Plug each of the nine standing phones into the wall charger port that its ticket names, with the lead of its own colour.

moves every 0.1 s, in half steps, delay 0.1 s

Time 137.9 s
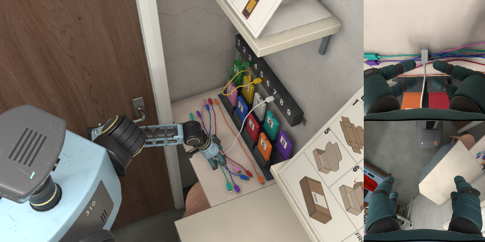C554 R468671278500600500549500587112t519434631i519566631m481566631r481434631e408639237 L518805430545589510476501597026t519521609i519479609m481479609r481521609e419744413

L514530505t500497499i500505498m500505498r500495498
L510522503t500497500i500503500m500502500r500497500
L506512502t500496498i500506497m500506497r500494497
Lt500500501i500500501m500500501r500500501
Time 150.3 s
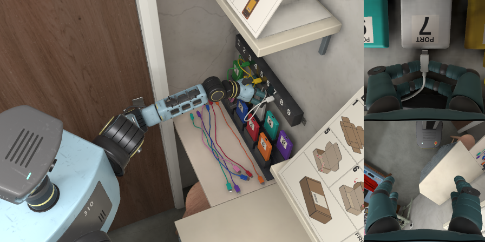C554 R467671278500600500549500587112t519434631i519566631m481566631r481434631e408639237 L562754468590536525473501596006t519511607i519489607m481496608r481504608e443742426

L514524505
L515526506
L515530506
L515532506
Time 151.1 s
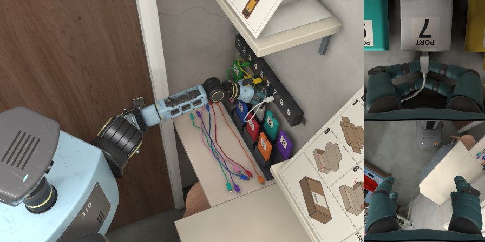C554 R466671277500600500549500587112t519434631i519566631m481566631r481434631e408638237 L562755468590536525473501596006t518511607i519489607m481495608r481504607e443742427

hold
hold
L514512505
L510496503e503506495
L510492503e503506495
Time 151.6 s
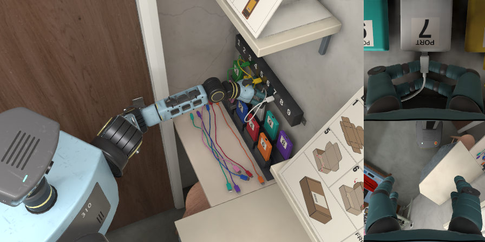C554 R466671277500600500549500587112t519434631i519566631m481566631r481434631e408638237 L562755468590537525473501596006t518511607i519489607m481495607r481504607e443742427

Le505504496
hold
hold
L512498501
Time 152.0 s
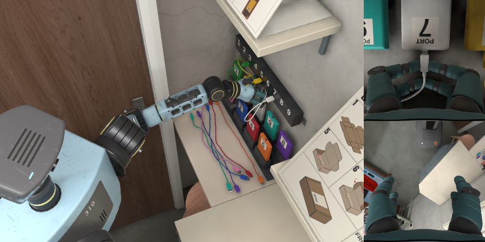C554 R467671278500600500549500587112t519434631i519566631m481566631r481434631e408639237 L562754468589537525473501596006t519511607i519489607m481495607r481504607e443743426

hold
hold
hold
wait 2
L509500501499494502500
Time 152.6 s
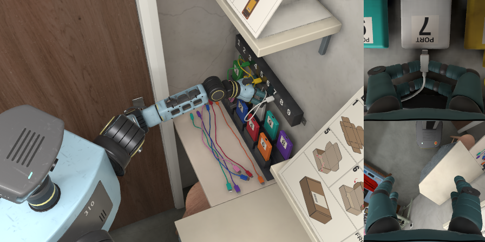C554 R467671278500600500549500587112t519434631i519566631m481566631r481434631e408639237 L562754468589537525473501596006t519511607i519489607m481495607r481504607e443743426

L507498500499488502500
L506498502499488502500
hold
L506500502499496502500
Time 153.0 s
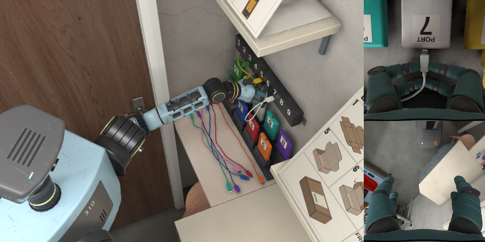C554 R467671278500600500549500587112t519434631i519566631m481566631r481434631e408639237 L562753468588537529468501595006t519511607i519489607m481495608r481504607e444745423

hold
hold
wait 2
L506500502499496502500
L506500502500494503500
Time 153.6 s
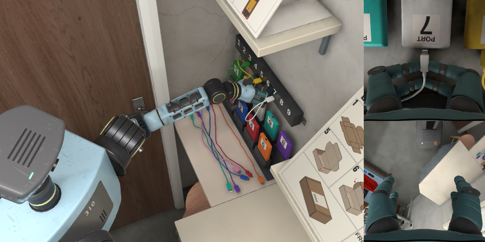C554 R467671278500600500549500587112t519434631i519566631m481566631r481434631e408639237 L562753468588537530467502594006t519511607i519489607m481495608r481504608e444746423

hold
L506502502
L506502502499498502500
hold
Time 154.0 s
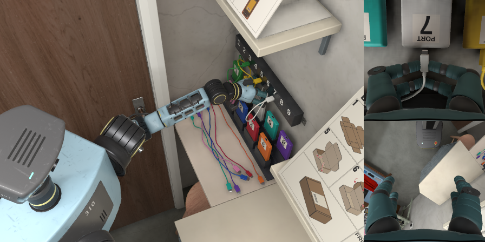C554 R467671278500600500549500587112t519434631i519566631m481566631r481434631e408639237 L562753468587537533464501593006t519511607i519489607m481495608r481504608e445747421

hold
hold
hold
L507502505499494502500
L505502506499488502500
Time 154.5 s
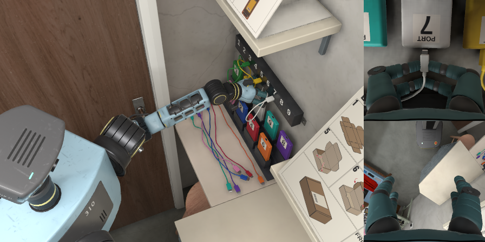C554 R467671278500600500549500587112t519434631i519566631m481566631r481434631e408639237 L562753468587537533464501593006t519511607i519489607m481495608r481504608e445747421

hold
hold
L505504503
hold
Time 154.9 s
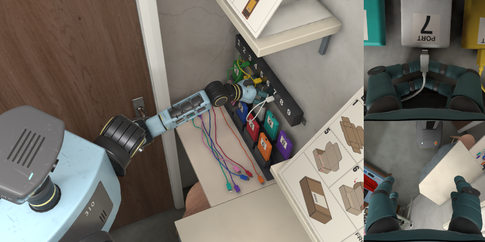C554 R467671278500600500549500587112t519434631i519566631m481566631r481434631e408639237 L562753468585536537460502591006t519511607i519489607m481495608r481504608e446749419

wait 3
L505506503
L504508505
L504510505
L505512503
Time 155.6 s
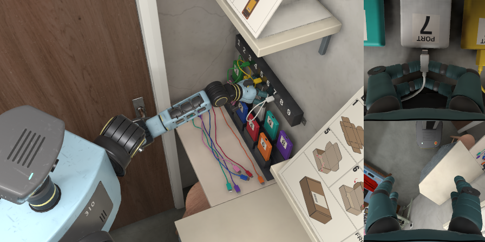C554 R467671278500600500549500587112t519434631i519566631m481566631r481434631e408639237 L561753469585536537459502591006t519511607i519489607m481495608r481504608e446749419

L505514503
L506514502
L508516503
L508520503499498504500
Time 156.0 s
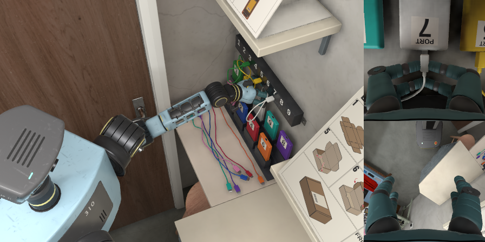C554 R467671278500600500549500587112t519434631i519566631m481566631r481434631e408639237 L561754469585536538459502591006t519511607i519489607m481495608r481504608e446749418

hold
hold
hold
hold
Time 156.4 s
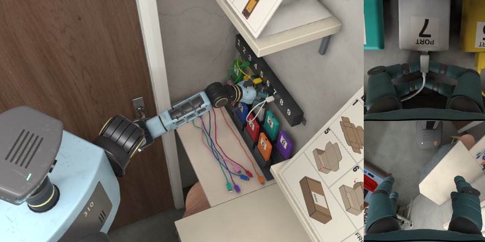C554 R467671278500600500549500587112t519434631i519566631m481566631r481434631e408639237 L561754469585537538459501591006t518511607i519489607m481495608r481504608e447749418

L508506503
L506496502
L506494502
hold
hold
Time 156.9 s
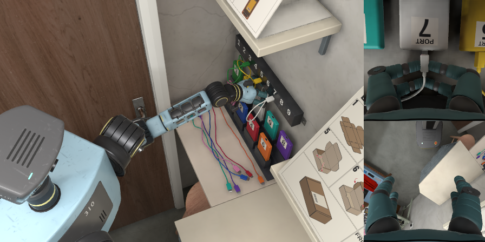C554 R467671278500600500549500587112t519434631i519566631m481566631r481434631e408639237 L561754469584538538458501591006t519511607i519489607m481495608r481504608e446749418

hold
hold
hold
hold
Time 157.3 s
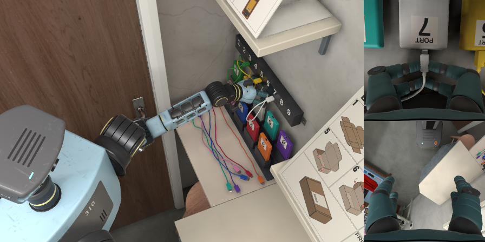C554 R467671278500600500549500587112t519434631i519566631m481566631r481434631e408639237 L561754469585537538458501591006t519511607i519489607m481495608r481504608e446749418

hold
hold
hold
hold
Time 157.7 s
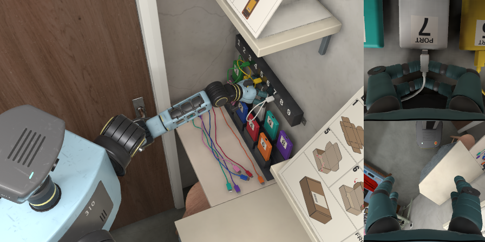C554 R467671278500600500549500587112t519434631i519566631m481566631r481434631e408639237 L561754469585537538458501591006t519511607i519489607m481495608r481504608e446749418

hold
L506498499500506497500
L504498498503510492500
L501496498505512489500
L498496496505512489500
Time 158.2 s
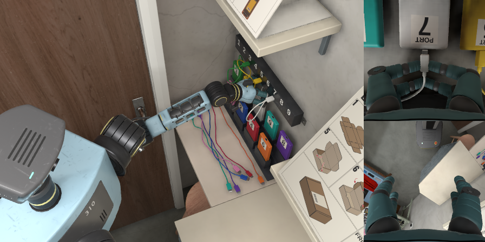C554 R467671278500600500549500587112t519434631i519566631m481566631r481434631e408639237 L561753469586535537460502592006t519511607i519489607m481495608r481504608e445749419

L496496495505512489500
L495496494505512489500
L493496495504510491500
L492496497
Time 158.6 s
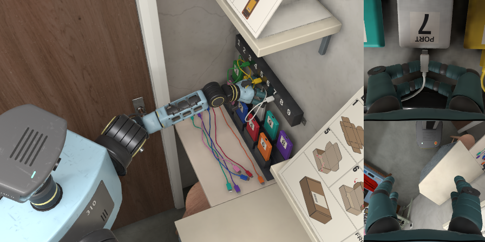C554 R468671278500600500549501587112t519434631i519566631m481566631r481434631e408639237 L562753468591528532467501594006t519511607i519489607m481495608r481505608e442746422

hold
hold
hold
hold
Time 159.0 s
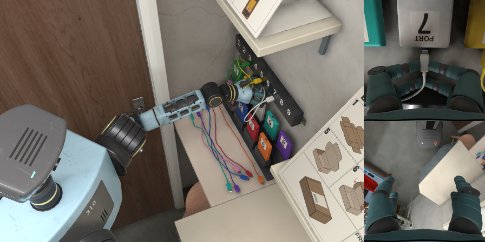C554 R468671278500600500549500587112t519434631i519566631m481566631r481434631e408639237 L561753468592526529469501595006t519511607i519489607m481495609r481505609e440745423

L498500499
hold
L498500499
L498500499
L498502499
L498504499
L498504499
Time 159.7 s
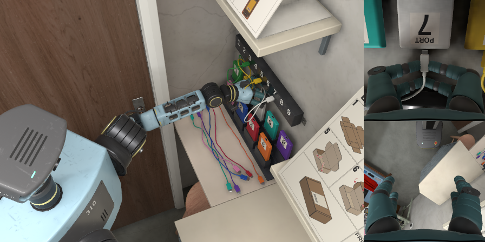C554 R468671278500600500549500587112t519434631i519566631m481566631r481434631e408639237 L561753468592526529469501595006t519511607i519489607m481495609r481505609e440745423

L498506499
L498510499
L500514500
L500514500
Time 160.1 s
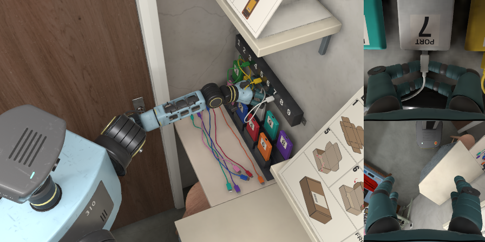C554 R468671278500600500549500587112t519434631i519566631m481566631r481434631e408639237 L561754468592526529469501595006t519511607i519489607m481495609r481505609e440745423

hold
hold
hold
hold
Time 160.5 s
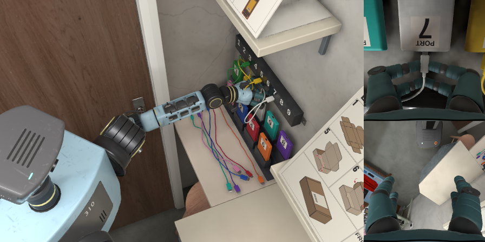C554 R467671278500600500549500587112t519434631i519566631m481566631r481434631e408639237 L561754468592526529469501595006t518511607i519489607m481495609r481505608e440745423

hold
L500512503
L502516504
L502518504
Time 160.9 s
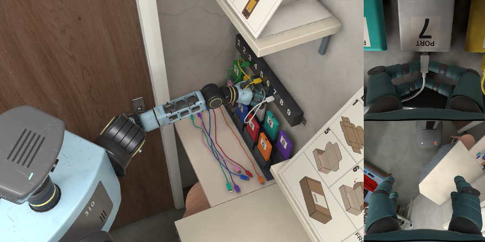C554 R467671278500600500549500587112t519434631i519566631m481566631r481434631e408639237 L561754468592526529469500595006t518511607i519489607m481495609r481505609e440745423

L502522504
L502524504
L502524504
hold
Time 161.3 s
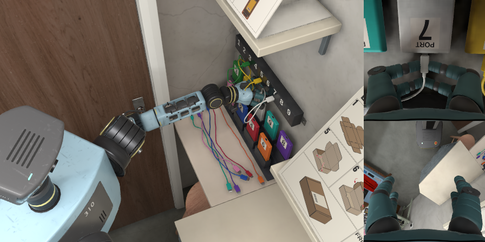C554 R467671278500600500549500587112t519434631i519566631m481566631r481434631e408639237 L562755468592526529470500595006t518511607i519489607m481495609r481505609e441745424

hold
hold
hold
hold
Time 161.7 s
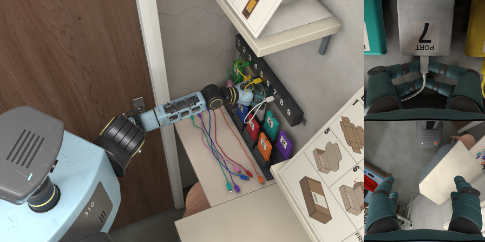C554 R467671278500600500549500587112t519434631i519566631m481566631r481434631e408639237 L562756468592526529469500595006t518511607i519489607m481495609r481505609e441745424

L500516503
L500518503
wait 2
L499508502t500490493i500517486m500518483r500482483
L496498499t500496499i500510495m500510493r500490493
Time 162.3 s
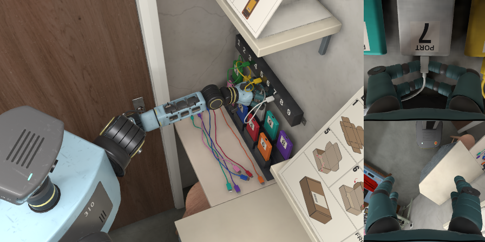C554 R467671278500600500549500587112t519434631i519566631m481566631r481434631e408639237 L562756468592526529469501595006t518511607i519489607m481495609r481505609e441745424

Lt500510508i500491508m500488507r500512507
L497498500t500525512i500475512m500470510r500530510
L496498499t500526511i500472511m500468510r500532510
L494494498i500479506m500470507r500532508
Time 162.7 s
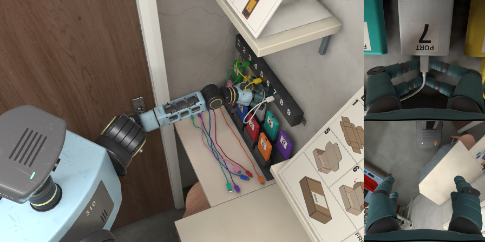C554 R468671278500600500549500587112t519434631i519566631m481566631r481434631e408639237 L561756468592527529469501595024t519521615i519481614m481488613r481511612e440745423

L488496496t500506502i500491502m500476504r500528506
L480502493t500501500m500483501r500525503
L476516493r500519502
L473532490r500511500
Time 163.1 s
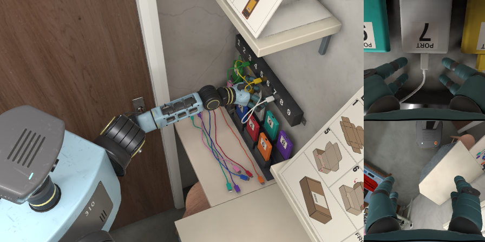C554 R468671278500600500549500587112t519434631i519566631m481566631r481434631e408639237 L559755467592526530469501595060t518538620i519462620m481458621r481542621e436745422

L467548488500500500500m500495499r500499499
L462558485m500498498r500495498
L447572482m500502498r500495498
L433572477t500496499i500503499m500504499
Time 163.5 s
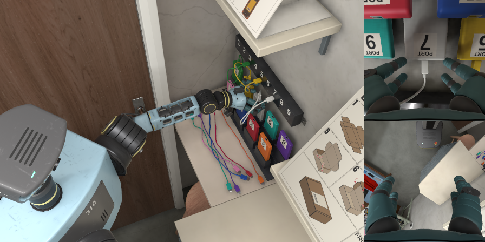C554 R468671278500600500549500587112t519434631i519566631m481566631r481434631e408639237 L556759466592525530469500595066t518542621i519460621m481458621r481542621e434745421

L421548473i500501499
L413536467r500499500
L428520473r500499500
hold
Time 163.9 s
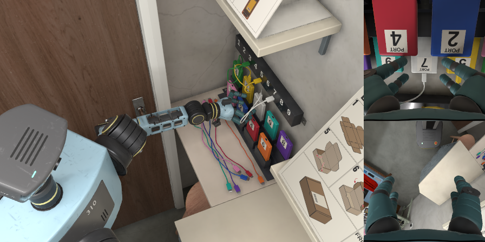C554 R468671279500600499549501587112t519434631i519566631m481566631r481434631e408639237 L544770462592526530469500595060t518538620i519462620m481461620r481539620e423744417

L483502493
hold
hold
hold
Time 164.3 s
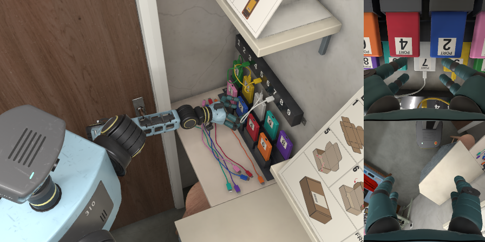C554 R468671278500600500549500587112t519434631i519566631m481566631r481434631e408639237 L538771460592526530469501595060t518538620i519462620m481461620r481538620e418743415

hold
hold
L497498498
hold
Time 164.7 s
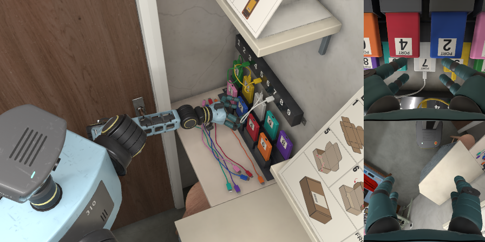C554 R468671278500600500549500587112t519434631i519566631m481566631r481434631e408639237 L539771460592526530469501595060t518538620i519462620m481461620r481538620e418743415

hold
L481498492494500508500t500493494i500509493m500510493r500490493e487498491
L464500484486502517500t500488490i500513490m500513490r500487490e473488490
L444506475463500525500t501489491i500512491m500512491r500488491e460472498
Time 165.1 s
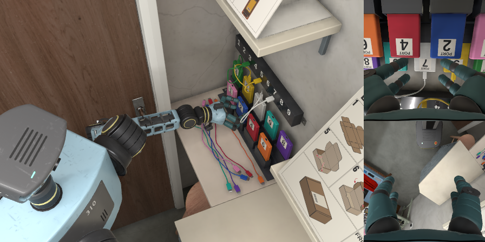C554 R468671278500600499549501587112t519434631i519566631m481566631r481434631e408639237 L537771459591528529469501595051t518533617i519467617m481466617r481533617e418743415

L434518468438496532500t500491494i500509494m500509493r500491494e462468502
L435526461418490535500t500492497i500508497m500508496r500492497e473478500
L443532456407484537500t500499499i500502499m500502499r500498499e487486505
L452536453405476540500t500493496i500511494m500510494r500490494e503494512
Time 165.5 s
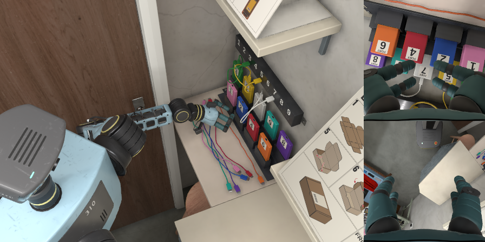C554 R468671278500600500549500587112t519434631i519566631m481566631r481434631e408639237 L528775454584551518464527589027t519521609i519478609m481478609r481522610e412739414

L462538450405470543500t500497499i500504498m500504498r500496498
L470538446409460548500t500493497i500509495m500510495r500490495
L478538442416452553500t500500501i500501501m500501501r500499501
L487538439425444557500t500502502i500497503m500497503r500503503
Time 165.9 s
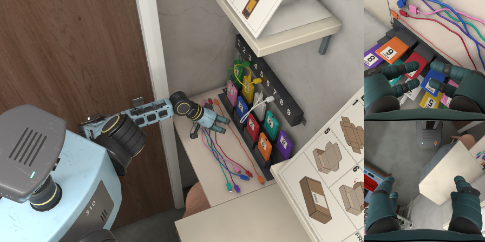C554 R468671278500600500549500587112t519434631i519566631m481566631r481434631e408639237 L521782446567574499441555559014t519516607i519486605m481485606r481514606e413738416

L497538436434436558500
L508538434445428559500
L513536433457420560500i500498501
L522532432470414559500e589526517
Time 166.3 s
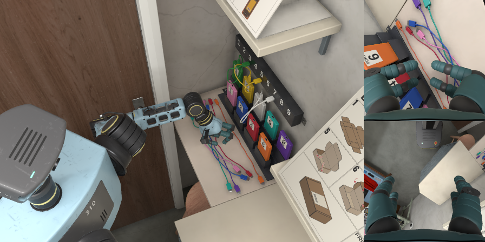C554 R468671278500600500549500587112t519434631i519566631m481566631r481434631e408639237 L520789435543589488411545512021t519519609i519482609m481482609r481518609e422741420

L529530432479408556500e596528510
L536528432491404550500
L539528435500402544500
L541528436509400539500
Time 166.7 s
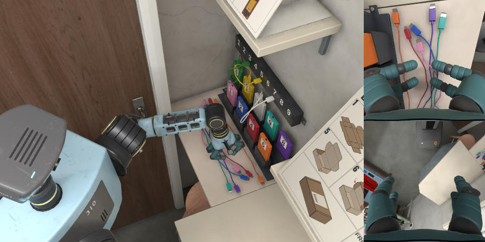C554 R468671278500600499549500587112t519434631i519566631m481566631r481434631e408639237 L525794424518598493409515462021t519519609i519481609m481481609r481519609e436746421

L543532440515398530500
L539538449517402517500
L532544459518410506500
L519544474513438499500
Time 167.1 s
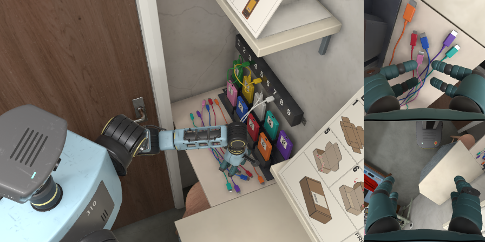C554 R468671278500600499549501587112t519434631i519566631m481566631r481434631e408639237 L531801415502600506441506419021t519519609i519481609m481481609r481519609e453752414

L508540486507466497500
L501526496
L497514498
hold
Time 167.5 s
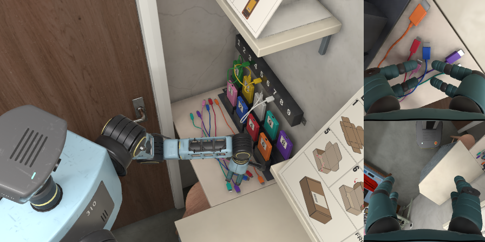C554 R468671278500600500549500587112t519434631i519566631m481566631r481434631e407639237 L533807413501599511459510409021t519519609i519481609m481481609r481519609e456755408

hold
hold
L498498499
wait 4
L499498502
hold
hold
hold
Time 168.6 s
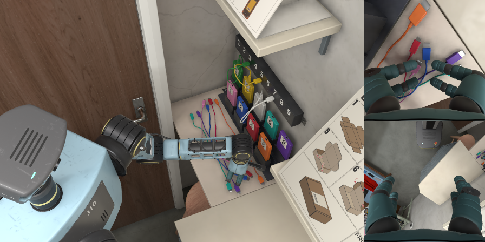C554 R468671278500600500549500587112t519434631i519566631m481566631r481434631e408639237 L533807413501599511459510409021t519519609i519481609m481481609r481519609e456755408

L495510497501498498500
L493522495
L493532495
L495532497498498499500
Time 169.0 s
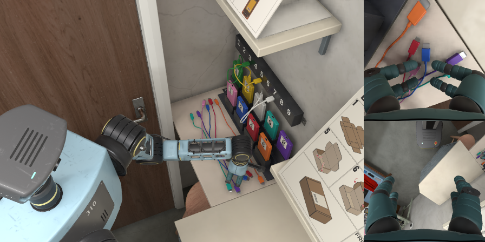C554 R468671278500600500549500587112t519434631i519566631m481566631r481434631e408639237 L533809413501599511460511409021t519519609i519481609m481481609r481519609e456755408

L495524494494492501500
L494514491489486502500
L493508485483482500500
L492508484481480496500
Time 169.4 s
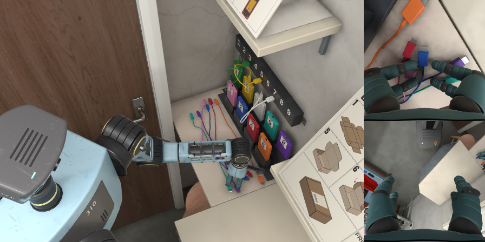C554 R468671278500600500549500587112t519434631i519566631m481566631r481434631e408639237 L533813412500600508464507407021t519519609i519481609m481481609r481519609e456756406

L494512488485486494500
L496514492
L496512495
L497510498r500502501
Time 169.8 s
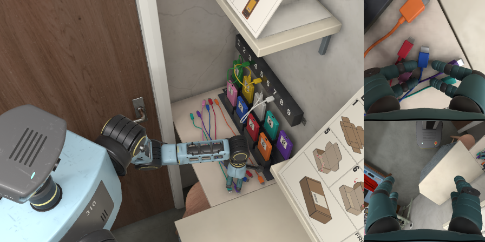C554 R468671278500600500549500587112t519434631i519566631m481566631r481434631e408639237 L532814410502600500471500404021t519519609i519481609m481481608r481517608e455757404

Lt500496500i500505500m500504501r500496501
hold
Lt500496501
Lt500496501i500504501m500503502r500497502
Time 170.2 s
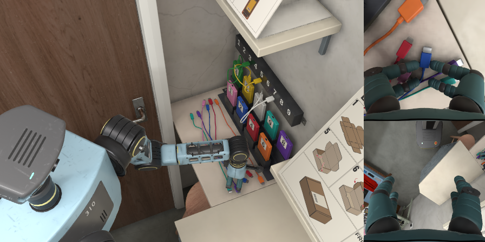C554 R468671278500600500549500587112t519434631i519566631m481566631r481434631e408639237 L532815409502600500472500404014t519515608i519485608m481484608r481514607e455757404

Lt500501501i500500501r500500502
Lt500495497i500508495m500507496r500493496
Lt500490493i500515489m500513490r500487490
Lt500488491i500518486m500515488r500485488
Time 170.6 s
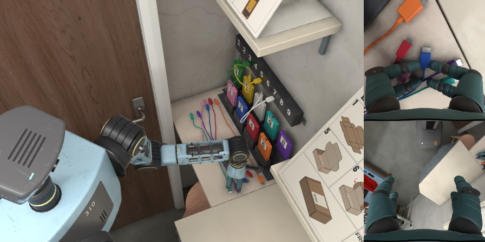C554 R468671278500600500549500587112t519434631i519566631m481566631r481434631e408639237 L532815409502600499472500404011t519514608i519486608m481489606r481510607e455757404

Lt500490493i500516489m500510493r500490493
Lt500491495i500514491m500507496r500493496
L497502500t500492496i500513492m500505497r500494497
L497500500i500512493m500505497r500495497
L497494500m500504497
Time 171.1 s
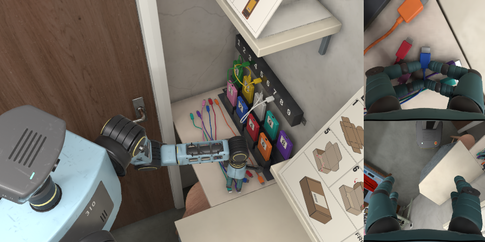C554 R468671278500600500549500587112t519434631i519566631m481566631r481434631e408639237 L532815409503600499472500404010t519513607i519487607m481493605r481506605e454757404

L497484500t500493497i500511494m500504498r500496498
L499474502i500511494m500503498r500497498
L499462502m500503499
L497460500t500494497i500510495m500502499r500498499
